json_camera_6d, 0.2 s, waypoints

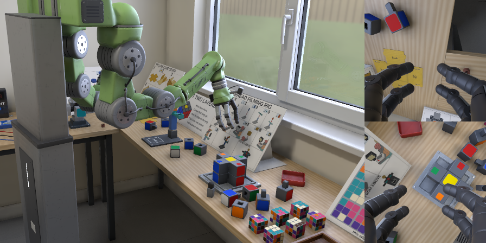R 193 9 1476, 28 95 16, -42 28 -87, 52, tips 18 -34 147, 18 34 146, -18 34 146, -18 -34 147. L -306 -119 1982, 7 79 60, -86 36 -37, 33, tips 18 24 146, 18 -25 147, -18 -25 147, -18 25 147. Base. Camera 680, 3 -95 -31
{"right": {"position": [0.193, 0.009, 1.476], "rotation": [0.864, -0.176, -0.471, -0.416, 0.275, -0.867], "gripper": 0.052, "thumb": [0.018, -0.034, 0.147], "index": [0.018, 0.034, 0.146], "middle": [-0.018, 0.034, 0.146], "ring": [-0.018, -0.034, 0.147]}, "left": {"position": [-0.306, -0.119, 1.982], "rotation": [0.512, 0.490, -0.705, -0.856, 0.357, -0.373], "gripper": 0.033, "thumb": [0.018, 0.024, 0.146], "index": [0.018, -0.025, 0.147], "middle": [-0.018, -0.025, 0.147], "ring": [-0.018, 0.025, 0.147]}, "base": [0.000, 0.000, 0.000]}

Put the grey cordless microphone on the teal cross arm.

{"right": {"position": [0.193, 0.010, 1.476], "rotation": [0.865, -0.176, -0.471, -0.416, 0.275, -0.867], "gripper": 0.052, "thumb": [0.018, -0.034, 0.147], "index": [0.018, 0.034, 0.146], "middle": [-0.018, 0.034, 0.147], "ring": [-0.018, -0.034, 0.147]}, "left": {"position": [-0.306, -0.119, 1.982], "rotation": [0.512, 0.491, -0.705, -0.856, 0.357, -0.373], "gripper": 0.033, "thumb": [0.018, 0.024, 0.146], "index": [0.018, -0.025, 0.146], "middle": [-0.018, -0.025, 0.147], "ring": [-0.018, 0.025, 0.147]}, "base": [0.012, 0.027, 0.000]}
